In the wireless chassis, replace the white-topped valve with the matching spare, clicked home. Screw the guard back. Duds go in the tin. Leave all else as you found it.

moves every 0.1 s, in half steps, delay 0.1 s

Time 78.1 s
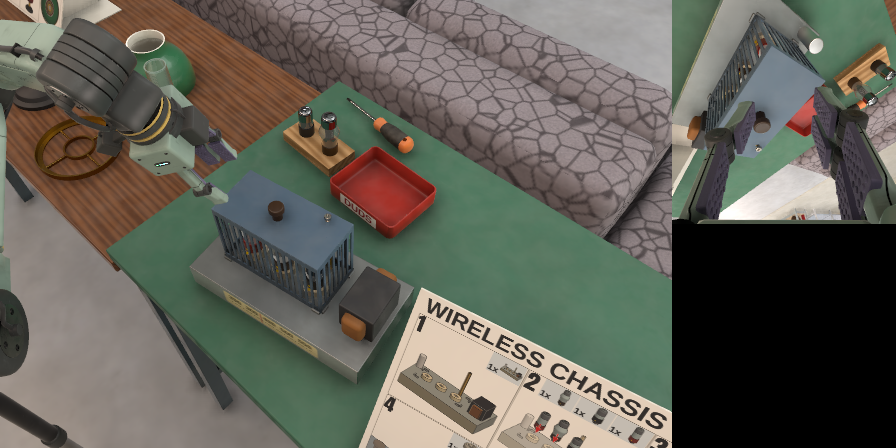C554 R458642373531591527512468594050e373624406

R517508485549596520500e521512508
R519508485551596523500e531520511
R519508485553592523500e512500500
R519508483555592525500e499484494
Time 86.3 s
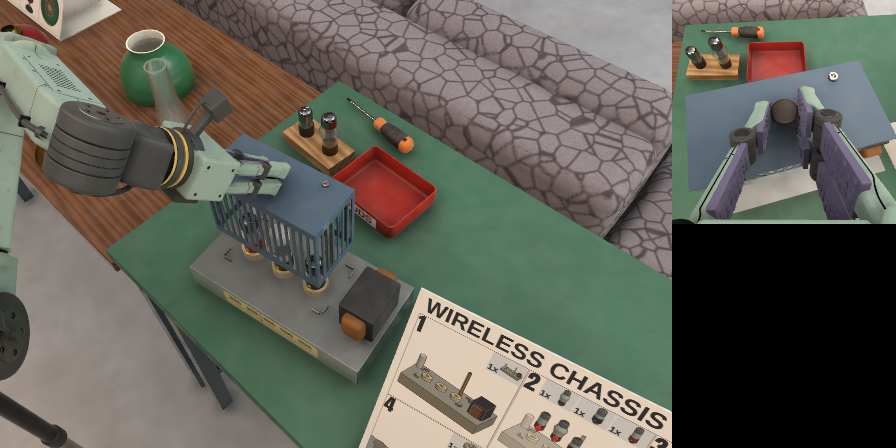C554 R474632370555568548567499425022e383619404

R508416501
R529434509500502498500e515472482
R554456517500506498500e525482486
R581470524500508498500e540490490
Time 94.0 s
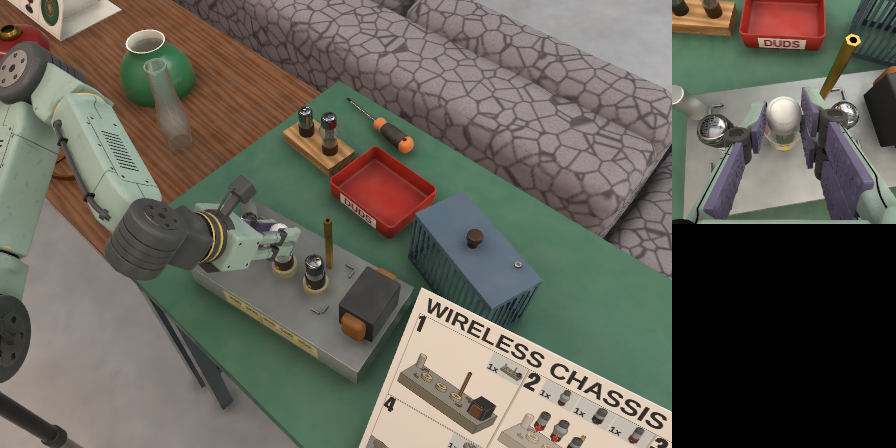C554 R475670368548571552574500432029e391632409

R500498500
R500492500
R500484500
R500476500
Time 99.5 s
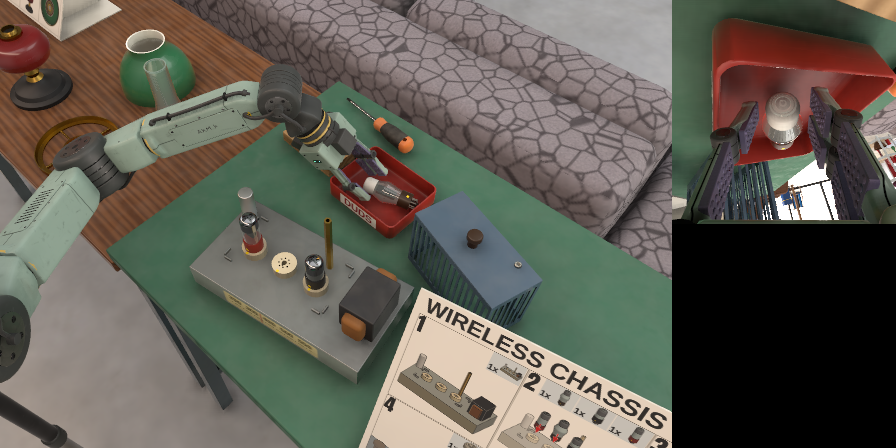C554 R511698418558581495543475587044e391680412

R488462502
R479444503504506501500
R475438506512516504505e497454508
R467434513524536512500e503432509
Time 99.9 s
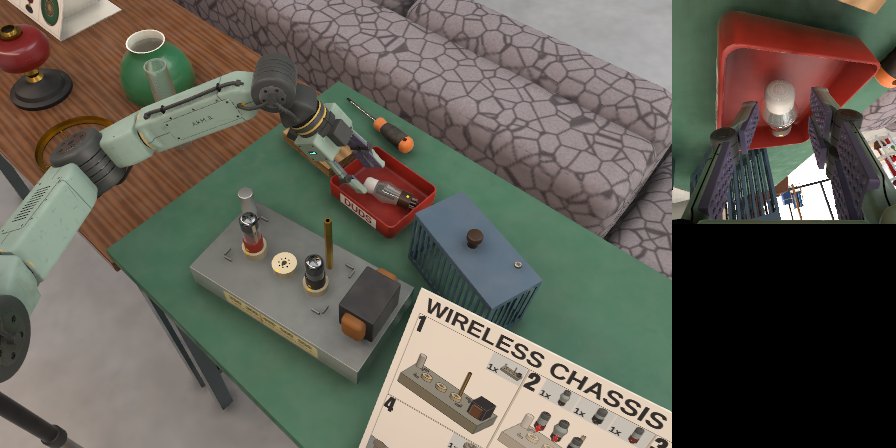C554 R508690418558582495545473585044e390674413

R462438520537558520503e509422506
R461446526542574525500e522424504
R465452531544586528500e529424497
R468460535542590529500e538430492
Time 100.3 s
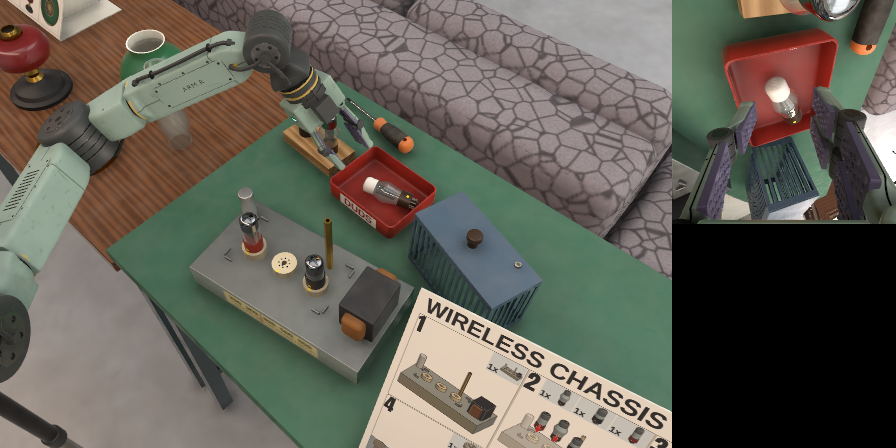C554 R500677423543590495579464549047e394659413

R473462542538594529500e549430486
R478466545532596530500e556436481
R484470548527598531500e561428474
R490470551521596530500e569422465
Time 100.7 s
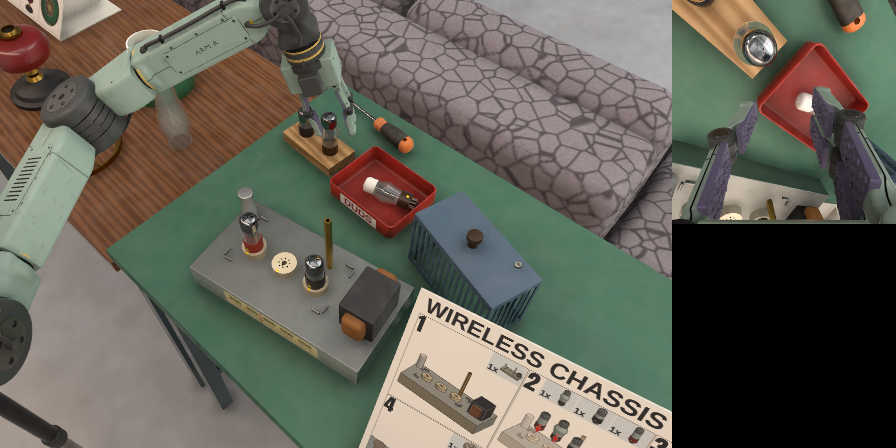C554 R495670431521598497596479479047e404645410

R492476551514588529500e576440458
R495480542509568522500
R497488528506544513500
R500496514505522507500
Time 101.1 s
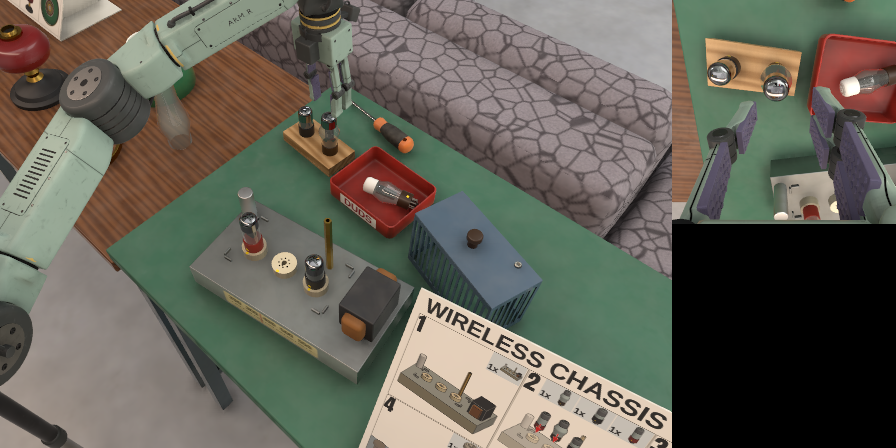C554 R493665440502600498571497430047e418636402

R501500506502508502500
hold
hold
R500500500
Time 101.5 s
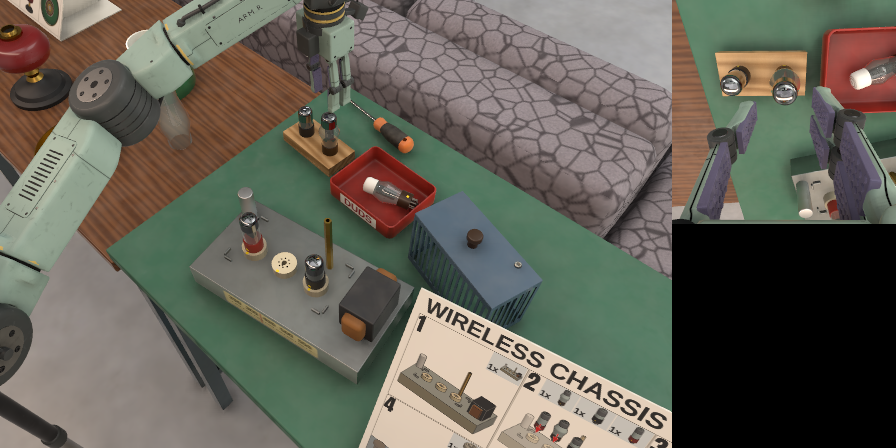C554 R493665442500600499567499426047e419635402

hold
R500510500
R500526500
R500538498502500500500
R502544498
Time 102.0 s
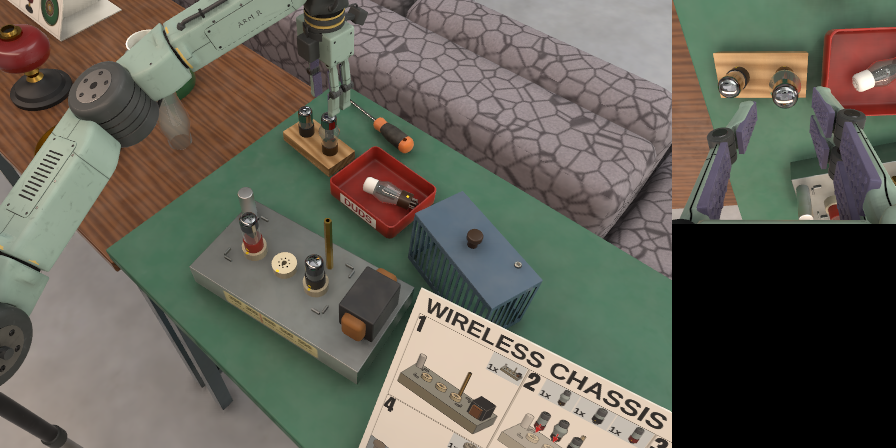C554 R493669441500600500567500426047e417638403

R502540498
R500538500500498500500
R500532500
R500528500
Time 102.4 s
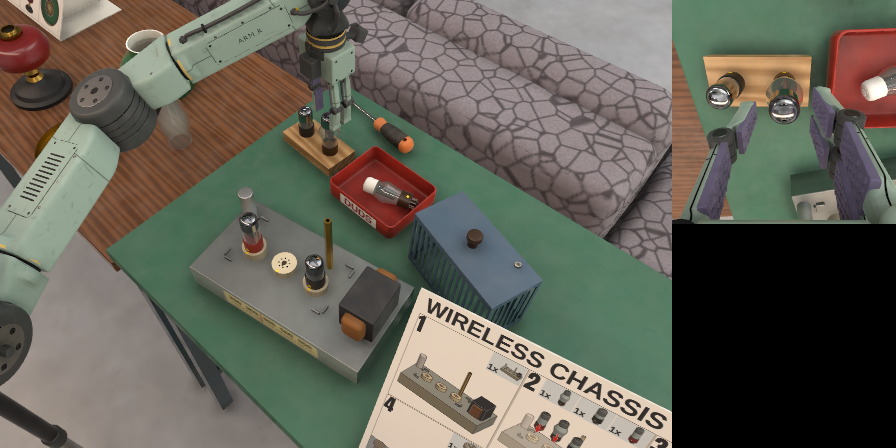C554 R494677441500600501568500426047e415643406

R500520500
R498512500
hold
hold
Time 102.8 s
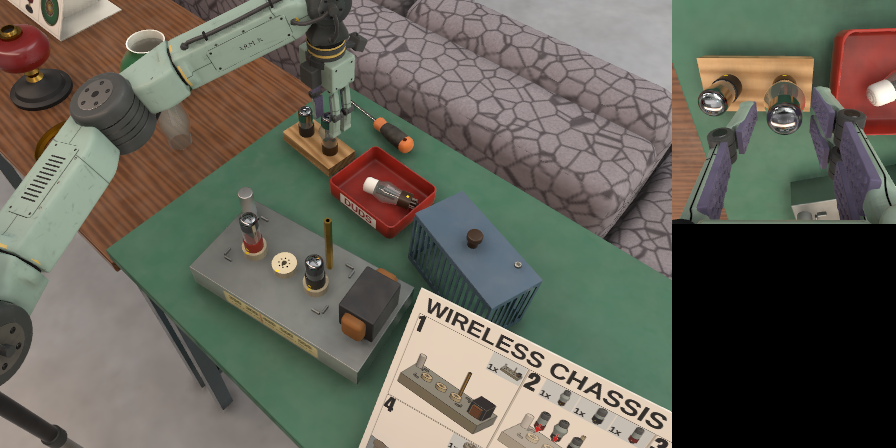C554 R493680441500600501567500426047e414645406

hold
R502500500500500500460
R502500500500500500460
R500500500500500500460
R500500500500500500460
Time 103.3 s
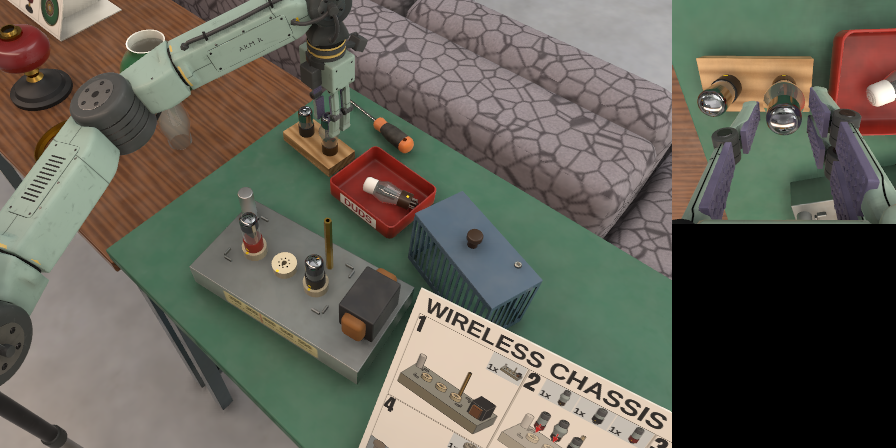C554 R494680441500600501567500426035e414645406

R500498500500500500465e498494500
R500500500e500494500
Re500494500
hold
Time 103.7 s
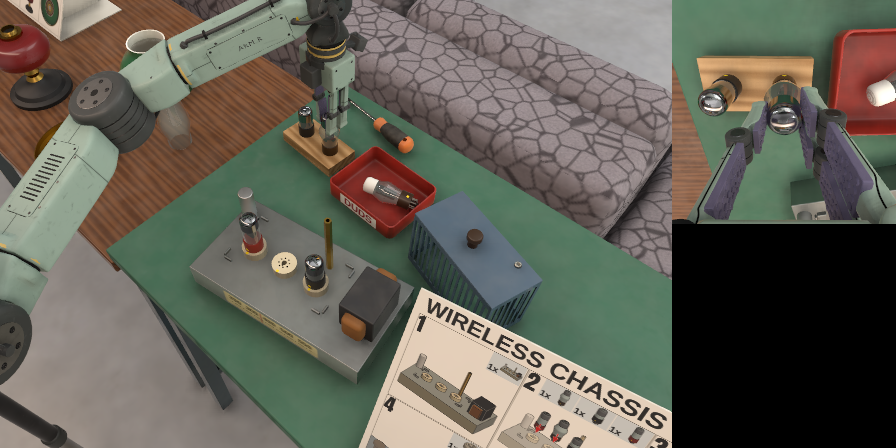C554 R494680441500600501567500426027e414644406

hold
hold
R500494500
R500482500
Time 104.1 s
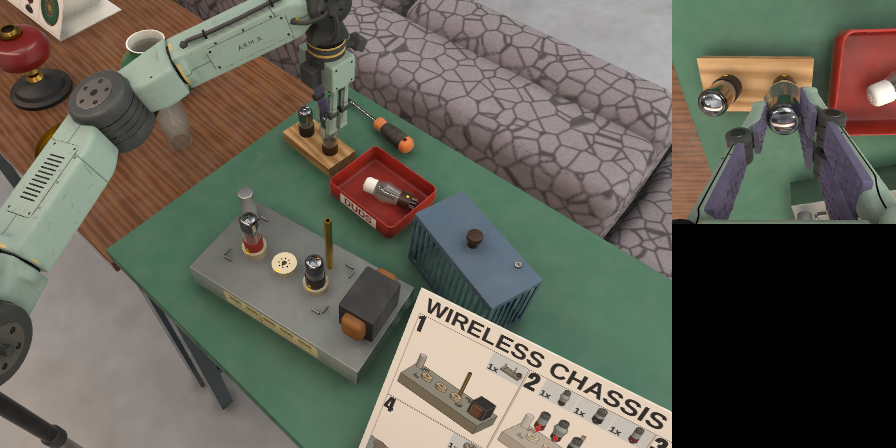C554 R494680441500600500568500426027e414643406

R500472500
R500468500
R500470500
R500472498
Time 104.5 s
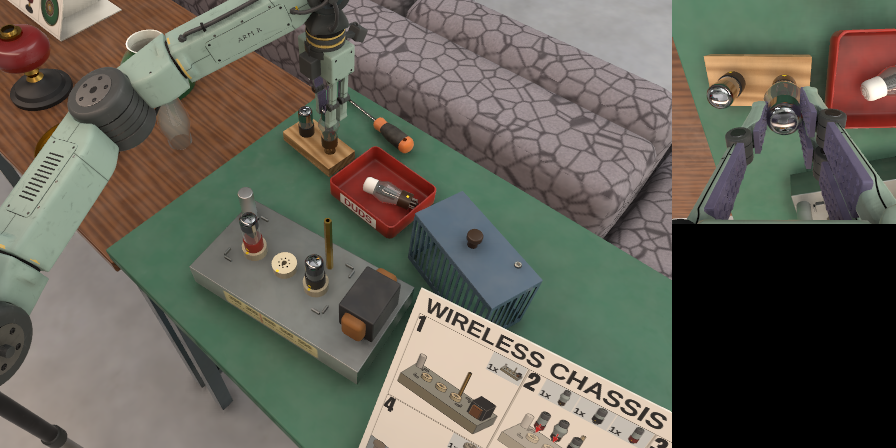C554 R494674441500600500567500426027e416641405

R500480500
R500490500
hold
hold
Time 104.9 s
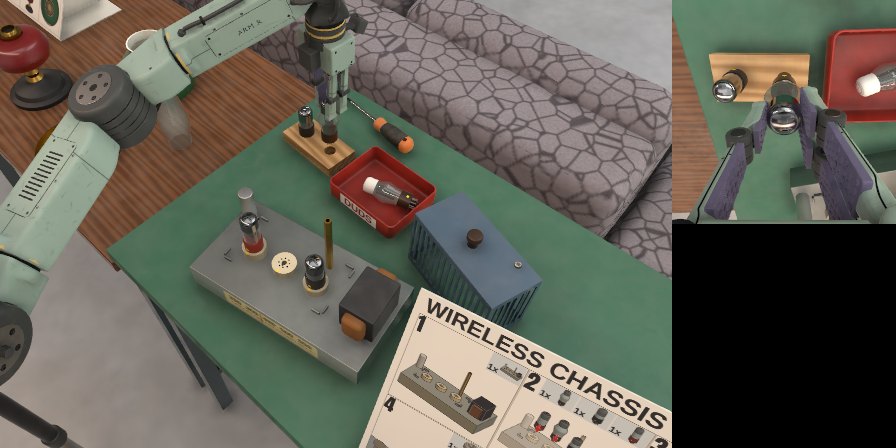C554 R494671441500600500567500426027e416639404

R499482496500494500500
R496466487500482500500
R492464464500452500500e484480501
R485474443500422500500e462480510
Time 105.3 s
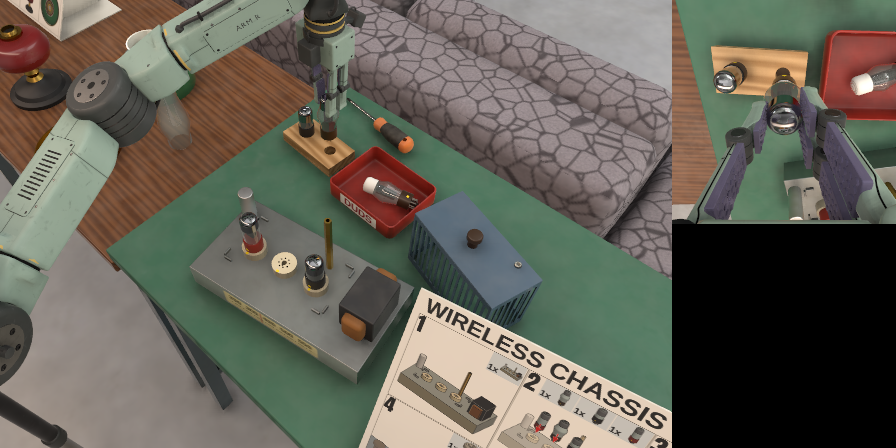C554 R493666438500600501578500438027e415637404

R482482426498402500500e453482513
R479484419498394500500e456484511
R479486419498390500500e462486508
R479486418498388500500e466486507
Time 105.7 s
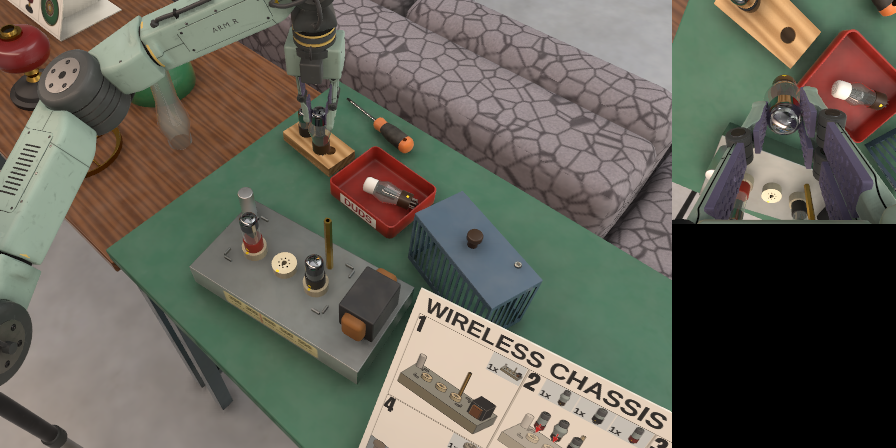C554 R489663422500600502600500507027e405633406

R479486418496388501500e471480501
R478486413496384501500e472474497
R478484413498382502500e473468493
R480484412498382500500e473462490
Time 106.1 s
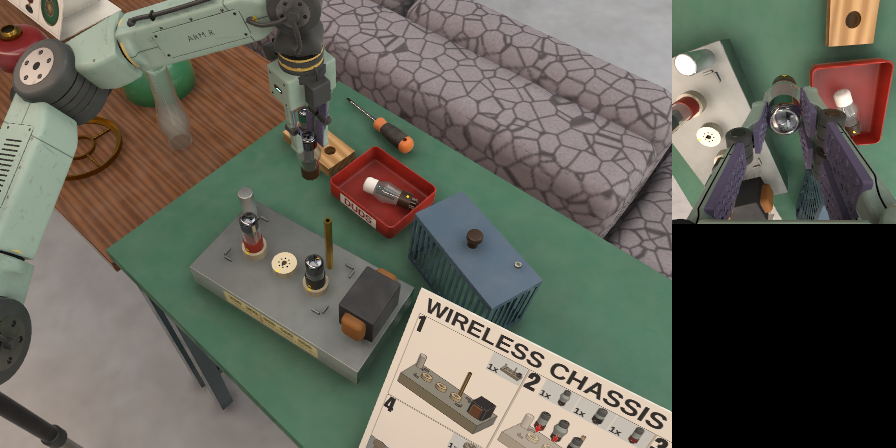C554 R484660405500600501564500577027e399628406

R480484412498382500500e472456485
R478486413498384500500e475450480
R478484413498382502500e476442474
R478484413498382502500e477438468
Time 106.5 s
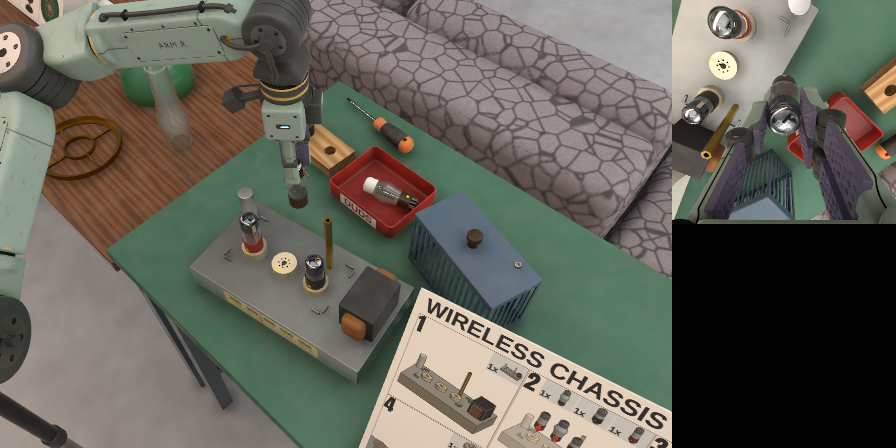C554 R480657387500600501486499599027e394618402

R479486416498386502500e490470484
R480492422498394500500e509518510
R485512443498420500500e516544523
R492534462498448502500e511536518
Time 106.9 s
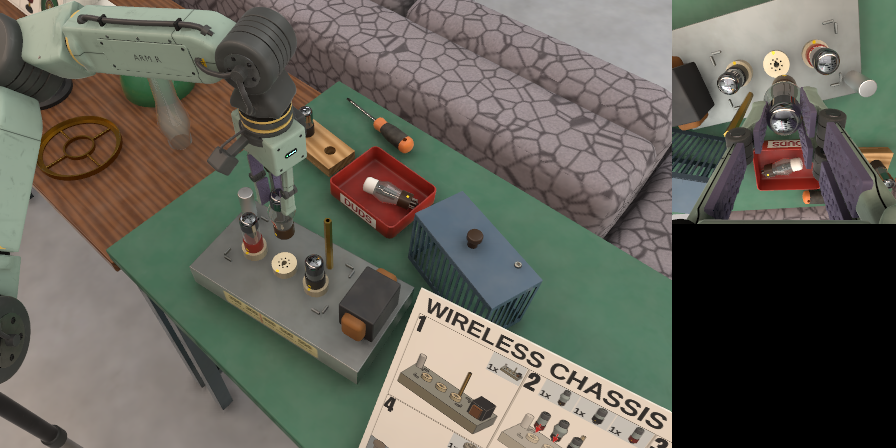C554 R476656372500600500424500565027e394617402

R497544479498474502500
R499540492500490500500
R498524500
hold
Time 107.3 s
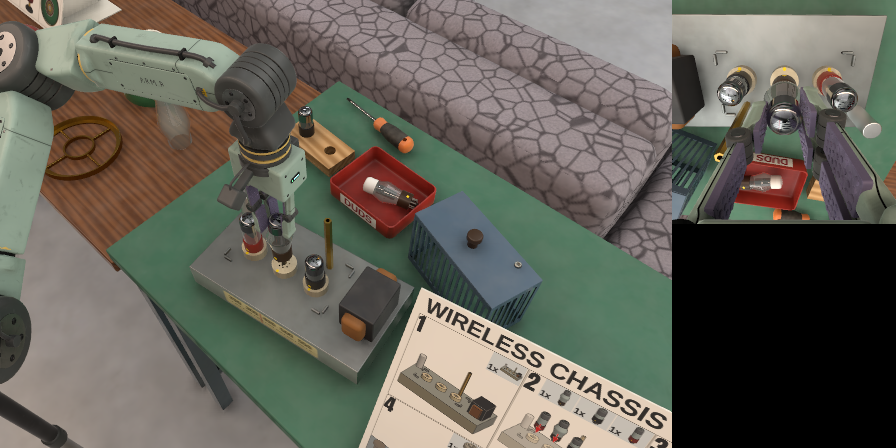C554 R476663369499600500417500556027e394621403

hold
hold
hold
R502506500
R502512500
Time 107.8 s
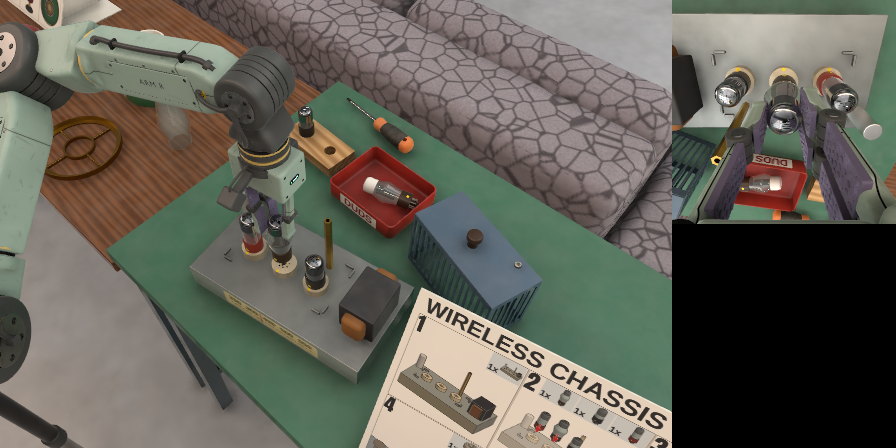C554 R476664369500600500417500556027e394621403

R502516500
R500514500
R500512500
R500514500
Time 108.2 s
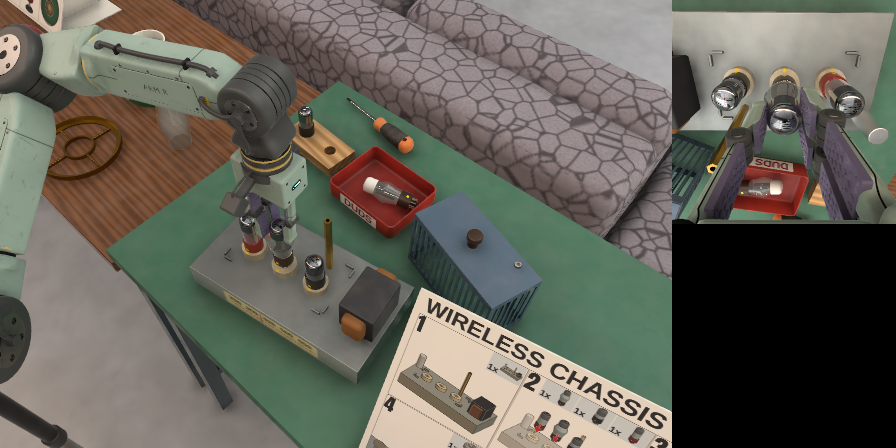C554 R476667369500600500417500556027e394622404

R500514500
R500514500
R500512500
R500512500
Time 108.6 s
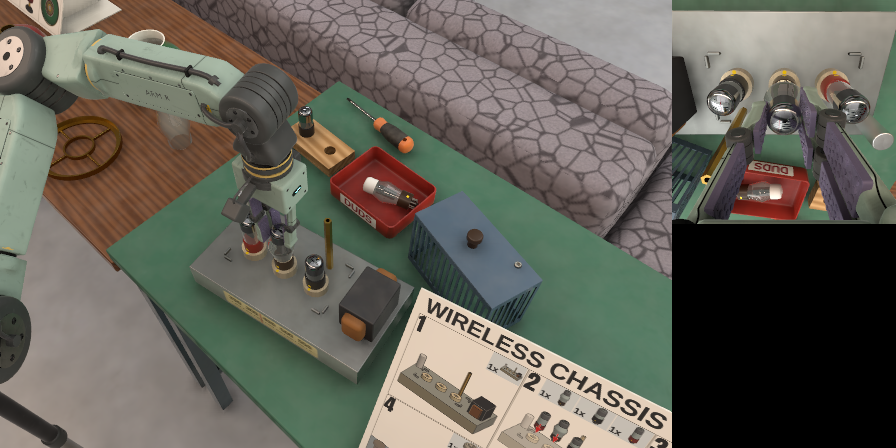C554 R476669369500600500417500556027e394624405

hold
hold
R502506500
R502502500
R502498500
R502494500
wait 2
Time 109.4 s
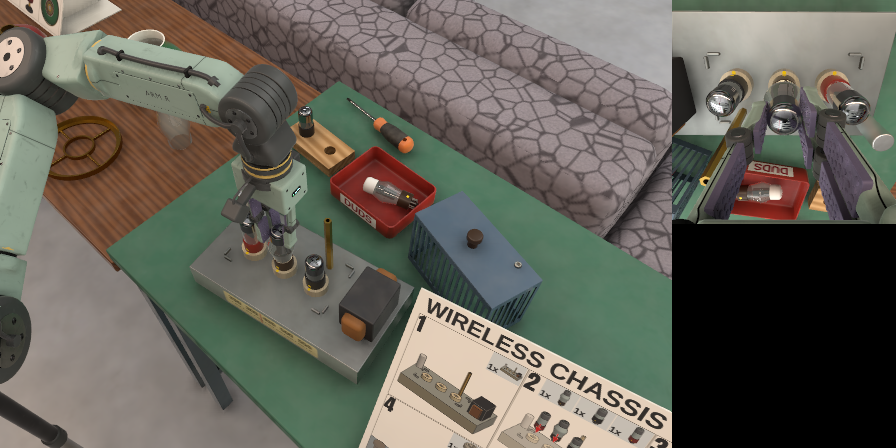C554 R476669369499600500417500556027e394624405

R502496500
R502498500500500500519
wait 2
R500500500
hold
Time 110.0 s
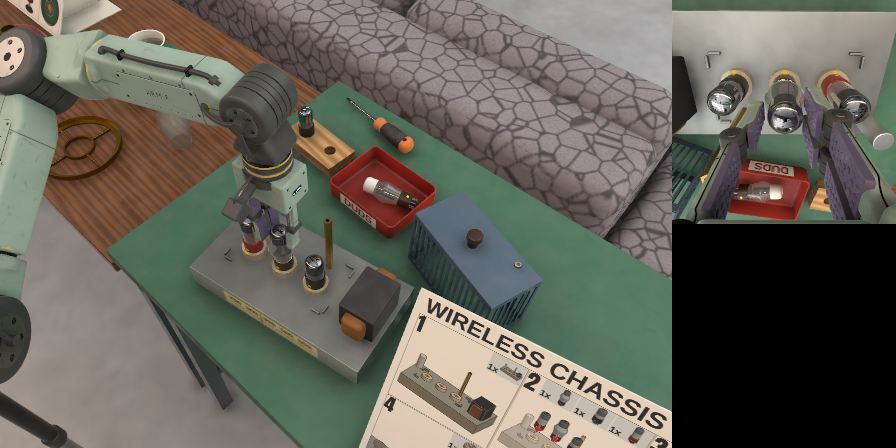C554 R476669369500600500417500556042e394624405

hold
R500498500
R500482500e497488495
R500460500e497480491
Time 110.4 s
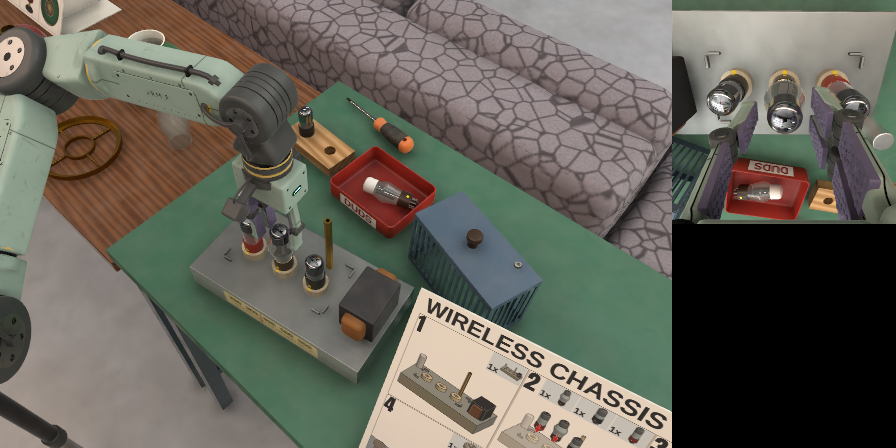C554 R476668369500600499417500556046e394623405

R502442500500504498500e502476488
R506434499500514498504e508478487
R520444499503536494500e520492491
R535460498506560489500e529508499
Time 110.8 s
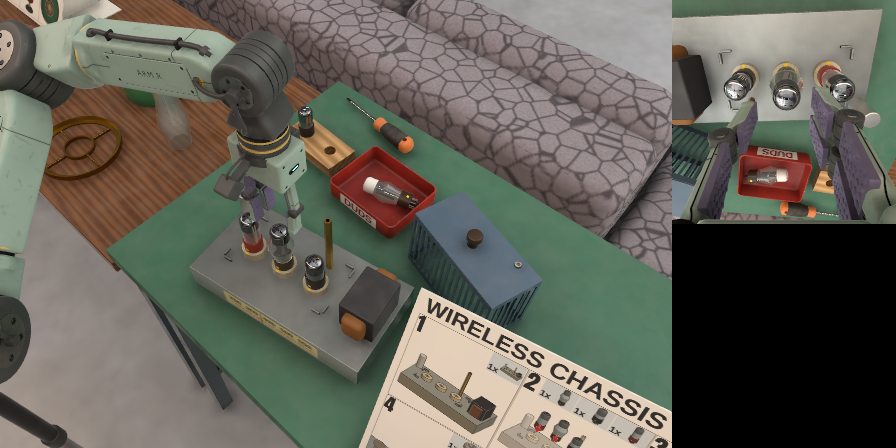C554 R478656369502600500424501565050e396619402

R549482496509584483500e536526506
R556500495513598482500e539538510
R560508494519604483500e539540508
R560510494523604484500e537538506
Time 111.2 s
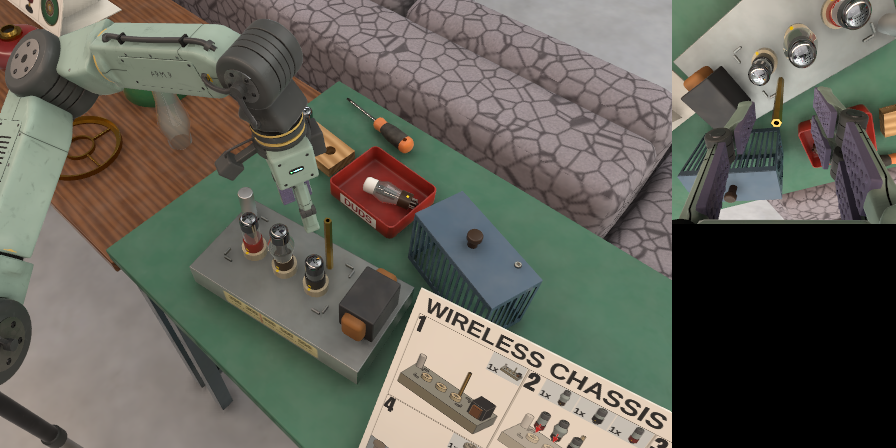C554 R488654369515599503480500598050e404626404

R562508494527606482500e534534504
R560508494529606484500e530532503
R560508494535604485500e526526500
R562508494539602486500e527524498
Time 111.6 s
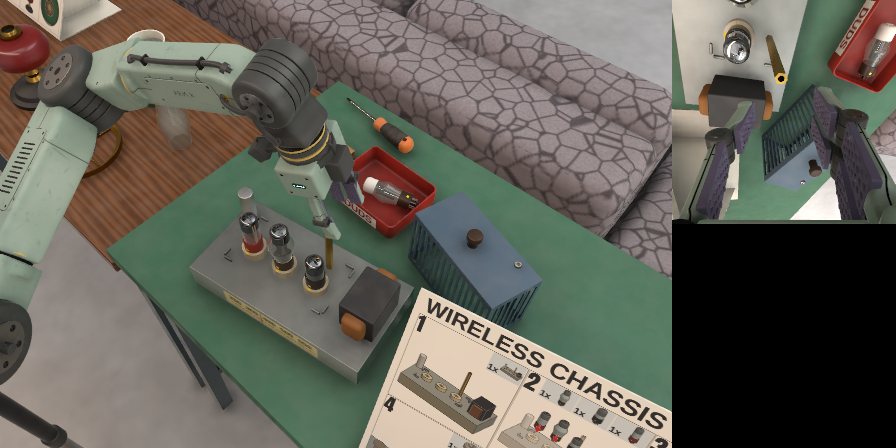C554 R501656367529595507551478583050e411632404

R562508494543600487500e523520498
R560508494545598487500e521518497
R560508496551598488500e514514498
R560506494555598489500e517512497
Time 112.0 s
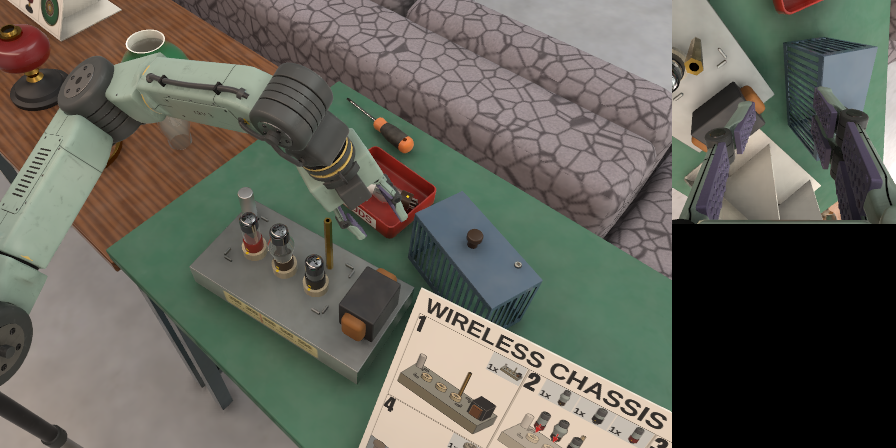C554 R514657366543589511587455519050e415636403

R560508494556594491500e515508496
R562508494560592492500e515504494
R560508496564590492500e513502494
R560506496568586493500e513502494
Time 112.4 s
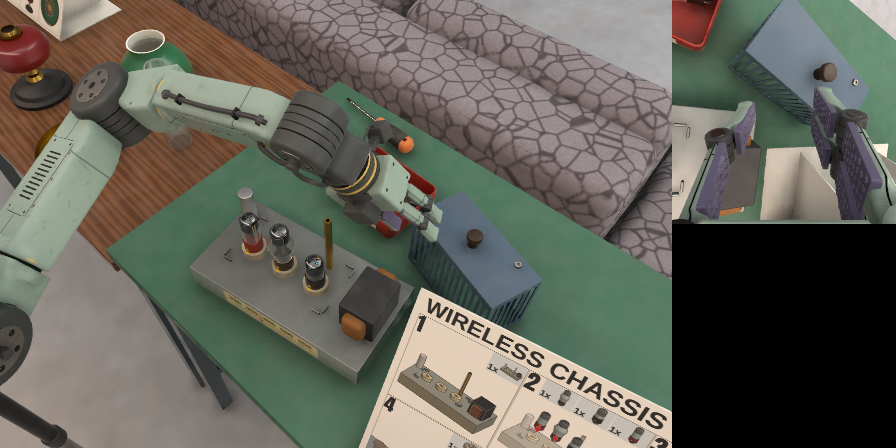C554 R526659365556582514573460444050e419637402

R558506495568580493500e511498494
R554506495564574494500e509496493
R539504496549556496500
R525502498535536496500
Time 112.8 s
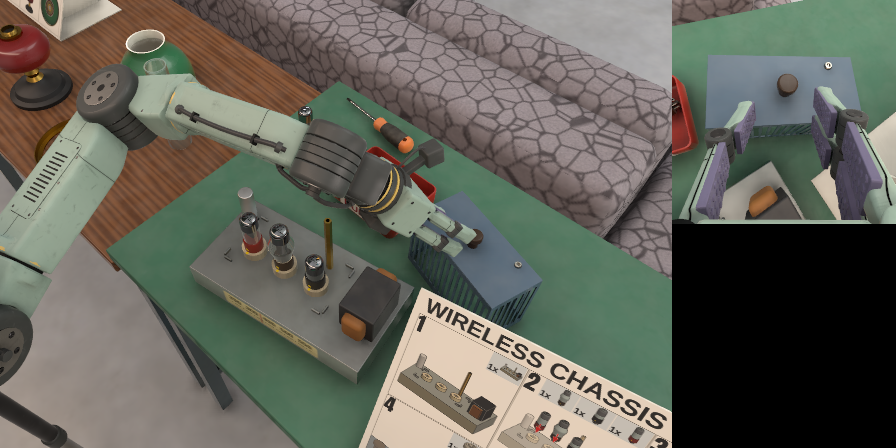C554 R537660364566573516532492406050e422637400

R512502498519518497500
R504502499506506499500
R500500500
hold
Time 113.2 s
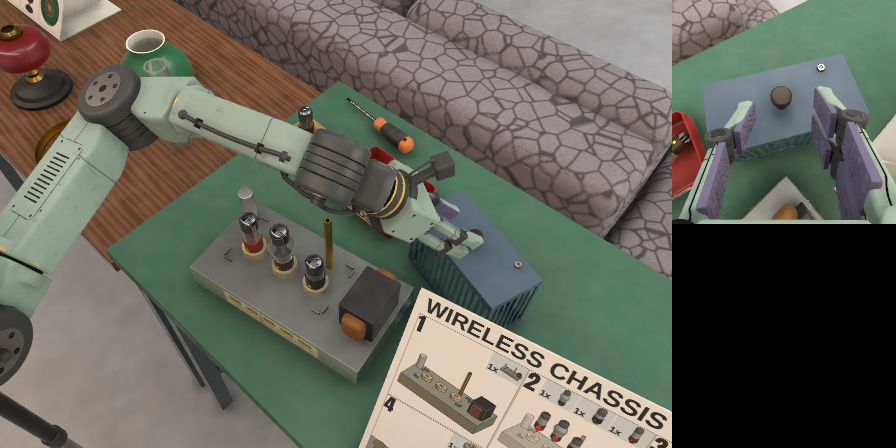C554 R539660364569571517524500403050e422636400

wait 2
R513514504
R527528507
R531534507
R529530507
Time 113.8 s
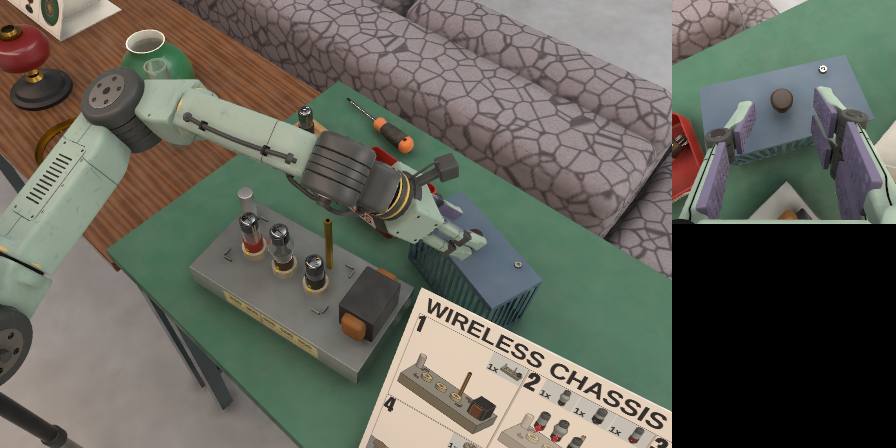C554 R542664364568571517524500403050e425639400

R523524506
R521522506
R513514504
hold
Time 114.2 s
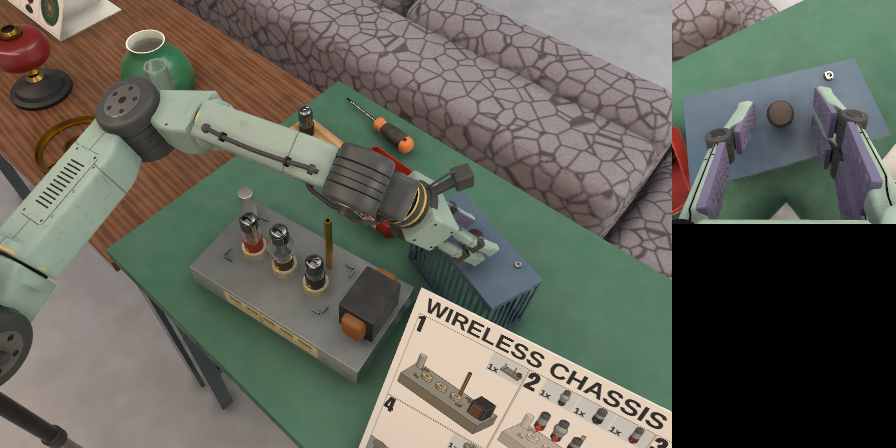C554 R547669366568571517524500403050e427642399

hold
R500500500500500500460
R500500500500500500460
R500500500500500500460
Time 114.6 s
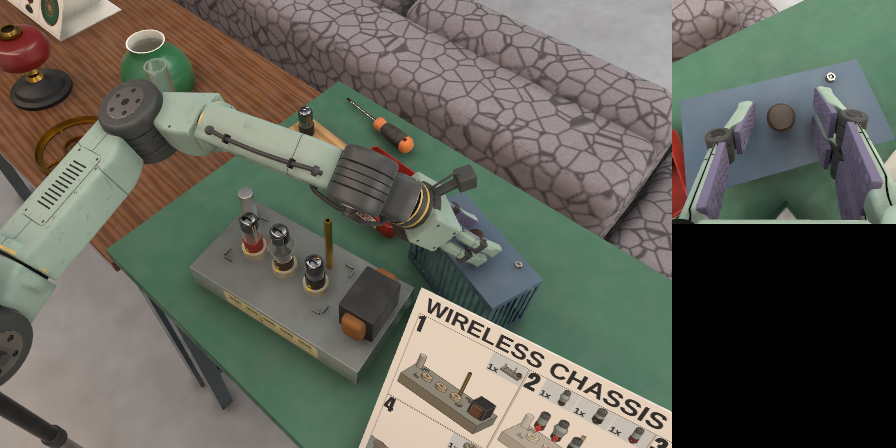C554 R547669366569571517524500403047e427642399

R500502500500500500460
R500502500500500500460
hold
hold
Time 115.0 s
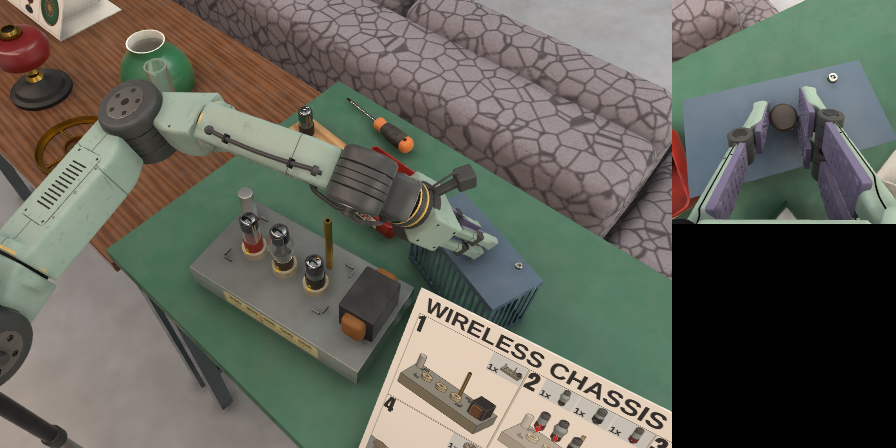C554 R547669366569571516524499403023e427642399

hold
hold
hold
R500500500
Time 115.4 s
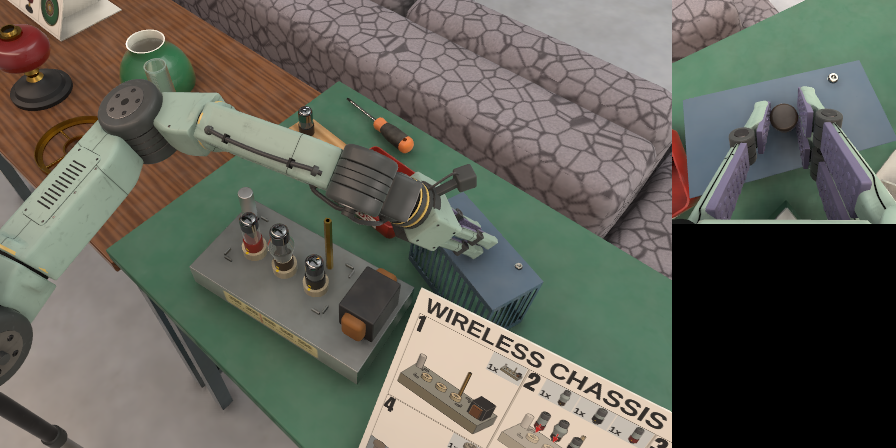C554 R547669366569571517524499403023e427642399

R500492500
R500482500
R500472498
R498470498e499480496
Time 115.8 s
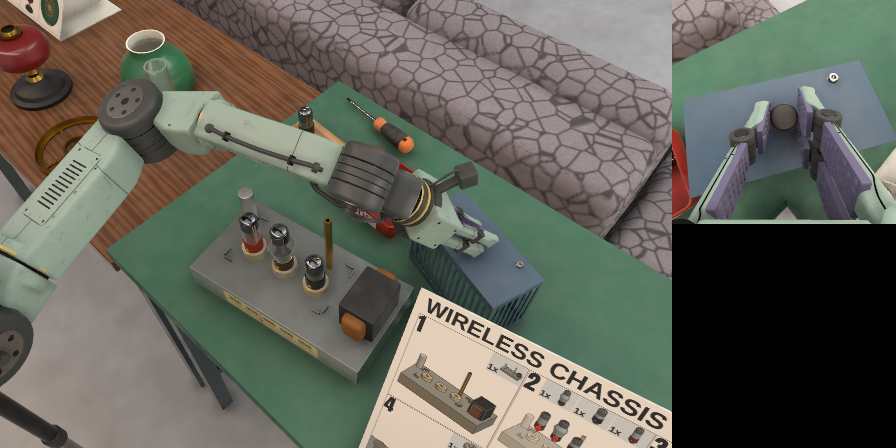C554 R547666366568571516524499403023e428641398

R500470500
R500474502
R500484500
hold
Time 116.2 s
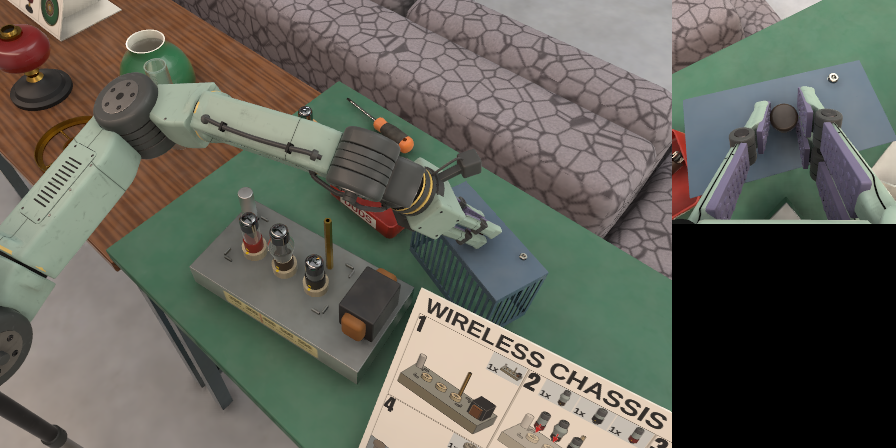C554 R547661366568571516524500403023e428638398

hold
hold
R498480500
R494460501500498498500
R483436503500496498500
